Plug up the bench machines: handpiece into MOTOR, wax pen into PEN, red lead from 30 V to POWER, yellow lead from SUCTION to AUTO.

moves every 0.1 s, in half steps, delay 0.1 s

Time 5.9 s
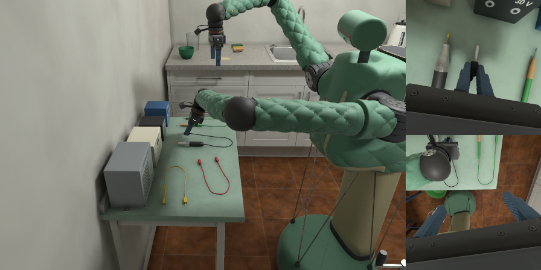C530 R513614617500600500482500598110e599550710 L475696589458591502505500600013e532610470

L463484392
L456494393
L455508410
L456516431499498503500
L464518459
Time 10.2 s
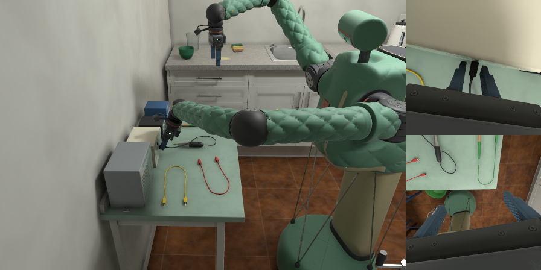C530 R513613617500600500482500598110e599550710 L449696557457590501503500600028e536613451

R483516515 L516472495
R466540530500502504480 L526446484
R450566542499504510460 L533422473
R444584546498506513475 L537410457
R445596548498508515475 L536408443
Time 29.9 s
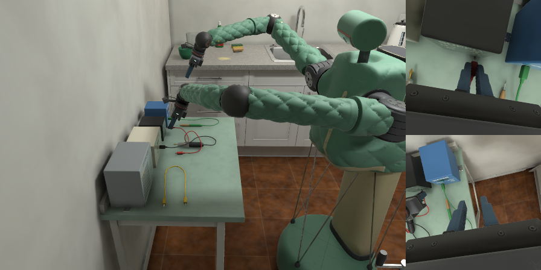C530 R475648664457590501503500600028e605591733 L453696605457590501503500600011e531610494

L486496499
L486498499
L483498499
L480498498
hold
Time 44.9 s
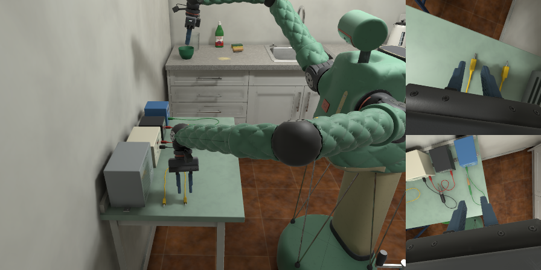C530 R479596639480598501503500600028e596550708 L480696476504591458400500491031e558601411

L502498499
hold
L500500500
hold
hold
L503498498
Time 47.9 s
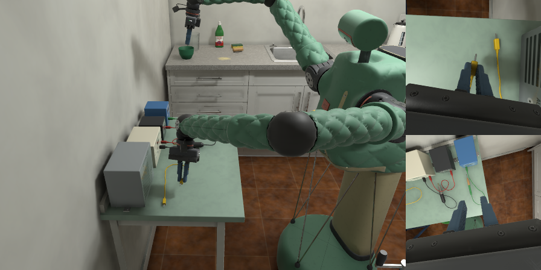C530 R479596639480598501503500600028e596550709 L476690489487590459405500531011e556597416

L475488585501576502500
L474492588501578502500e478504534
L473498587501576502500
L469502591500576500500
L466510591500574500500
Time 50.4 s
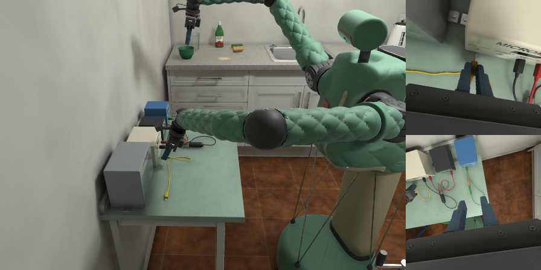C530 R478596639480598501503500600028e596550708 L454696535457590502503500600011e544604434

L486496499
L485496498
L483496499
L478498499
L476498498
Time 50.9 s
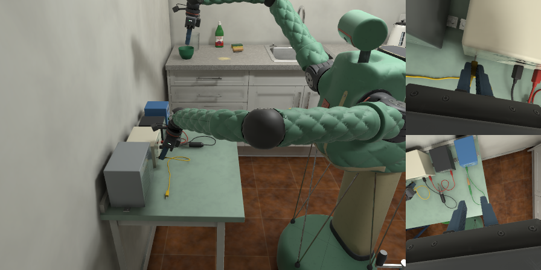C530 R479596639480598501503500600028e596550708 L450696535458591501503500600011e543605436

L476498498
L478498499
hold
hold
L496498498
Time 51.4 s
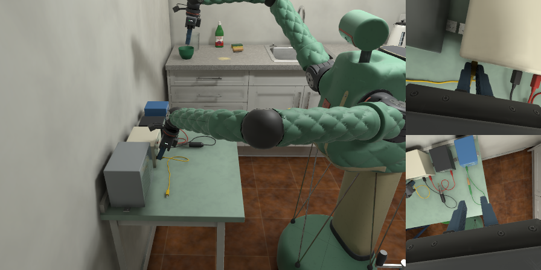C530 R479596639480598501503500600028e596550708 L448696535459591501503500600011e542606438

L505498497
L506498499
L506498499
hold
hold
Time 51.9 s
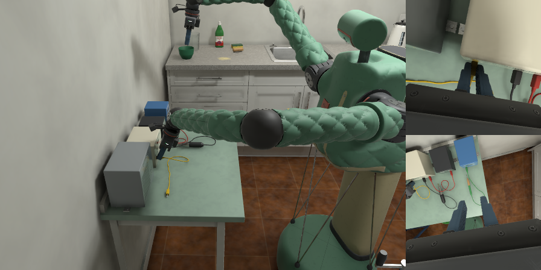C530 R478596639480598501503500600028e596550708 L448696535458591501503500600011e542605437

hold
hold
hold
hold
L503496498500500500500
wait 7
L503496498500500500517
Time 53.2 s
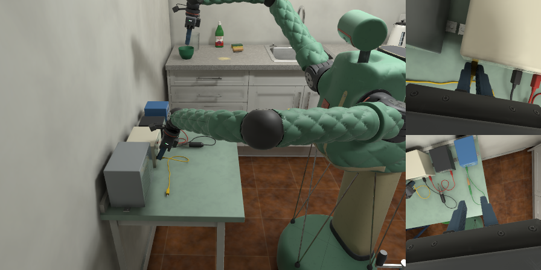C530 R478596639480598501503500600028e596550708 L448696535457590501503500600011e543606436

hold
hold
hold
hold
L506486499
L514470496500498500500
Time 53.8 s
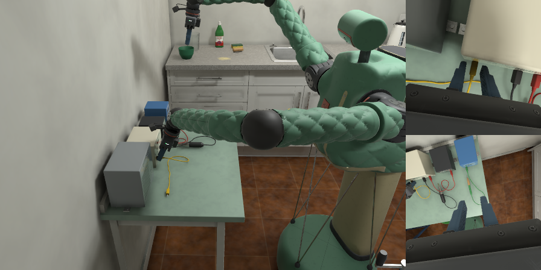C530 R478596639480598501503500600028e596550708 L448696535457590501503500600028e543605436

L531446481500486500500
L547428465500470500500
L555432448500450500500
L555452436502434499503
L547470427502420499500e509472499
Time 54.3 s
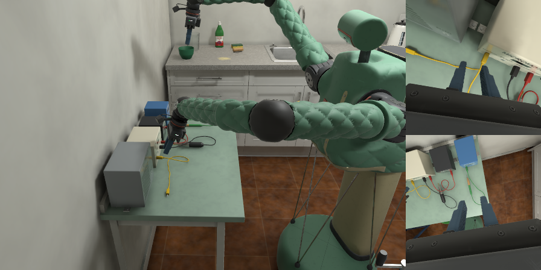C530 R479596639480598501503500600028e596550708 L458682527458590490477500597028e547596431

L537484426499416498500
L527494428499416498500
L521502427499414498500
L512508427500414500500
L504510430500416500500e486518515
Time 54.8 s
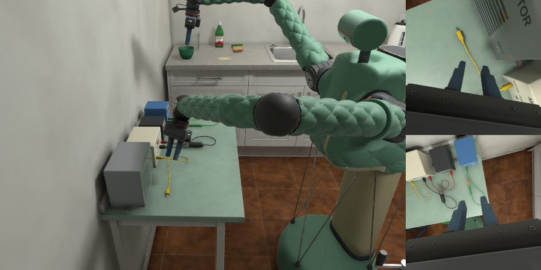C530 R478596639480598501503500600028e596550708 L465680509476591465417500556031e550591430

L496516435500422500500
L488518442500432500500
L487520459500456500500
L488514472498476501500
L494508487498490501500
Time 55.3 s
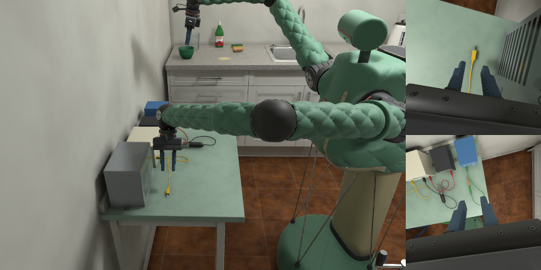C530 R478596639480598501503500600028e596550708 L463685495499591458400500502031e548596430

hold
hold
hold
L502510487
L503526477500502500500
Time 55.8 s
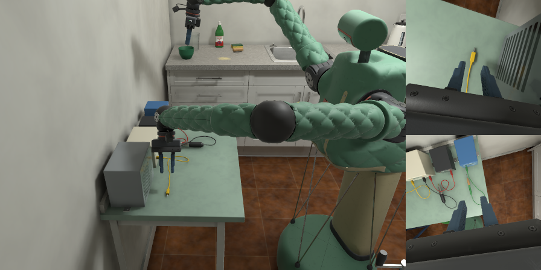C530 R479596639480598501503500600028e596550708 L462686494500591458400499499031e548597431

L502548473
L502562476500502500500
L502566480
L503554486
L504536491
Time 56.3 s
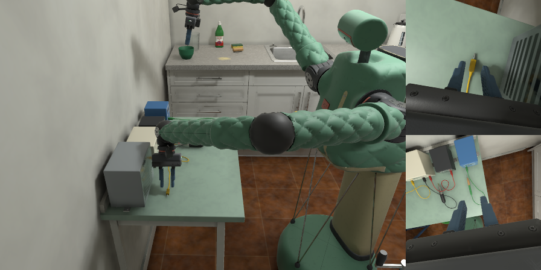C530 R478596639480598501503500600028e596550708 L462701488500590457400500500031e547604428

L501520495
L501506497
hold
L503498498
L503498498500500500469
hold
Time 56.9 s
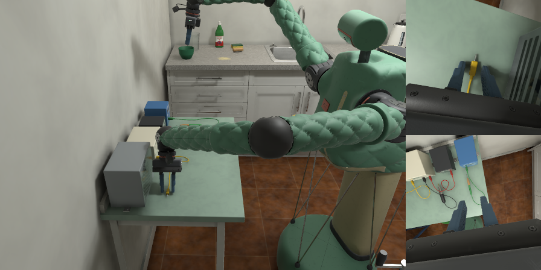C530 R479596639480598501503500600028e596550708 L462705487500591457400500500031e547607428

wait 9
L503496498
hold
hold
L502496499
L502494499
L505480501500504500500
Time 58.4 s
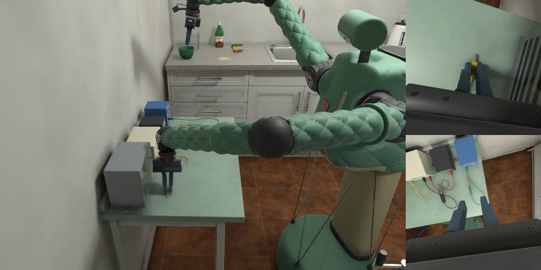C530 R479596639480598501503500600028e596550708 L462705487500590457400500500011e547607427

L512464504500510500500
L523452514500536500500e513468490
L532448525500566500500e521458480
L530456534500584500500e524466474
L519472535500590500500e521482473
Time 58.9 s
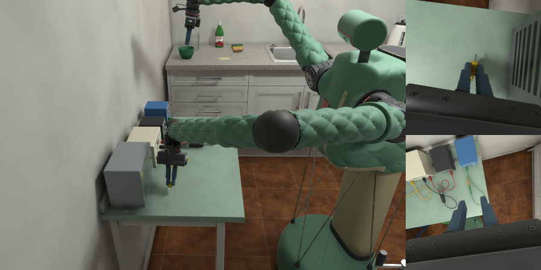C530 R478596639480598501503500600028e596550708 L466696490489590459403500526011e551599424

L504484537500594500500
L492490537500594500500
L477494540500594500500
L467498541500594500500e503520486
L453506538500582500500e491528501
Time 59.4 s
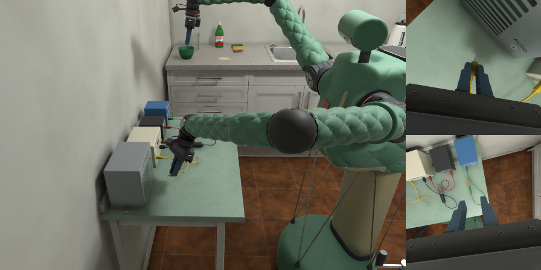C530 R478596639480598501503500600028e596550708 L466692500462590481455500589011e557596415

L445512533500568500500e483536510
L454516521501540502500e478536518
L468514510501518502500
L485504502
L497500499
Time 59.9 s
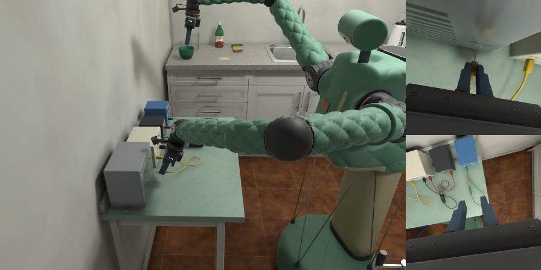C530 R478596639480598501503500600028e596550708 L454696508457590501503500600011e555601416

hold
hold
L496496498
L490498499
L486498499501500497500
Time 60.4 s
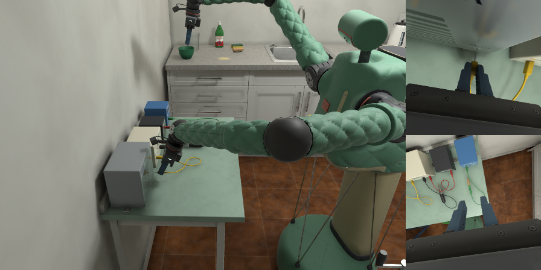C530 R479596639480598501503500600028e596550708 L453696508457590501503500600011e554602416

L484498500
L481494500500500500500
L478496499
L478498499
L478498499
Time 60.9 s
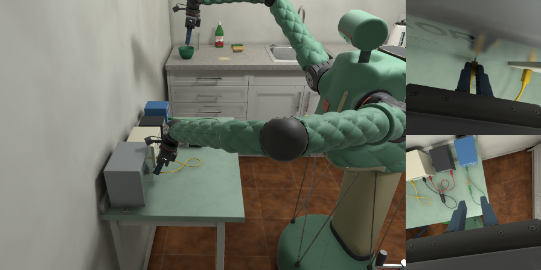C530 R479596639480598501503500600028e596550708 L448696508458591501503500600011e552603419

hold
L487498498
hold
hold
L496498498
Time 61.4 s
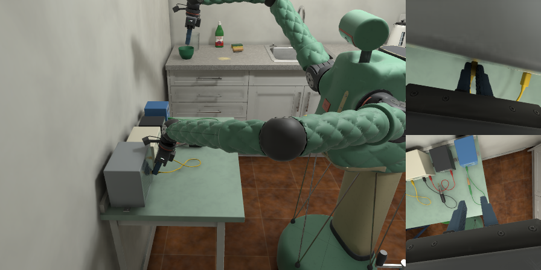C530 R479596639480598501503500600028e596550708 L447696508459591501503500600011e552604420

L505498497
L508498498
hold
hold
hold
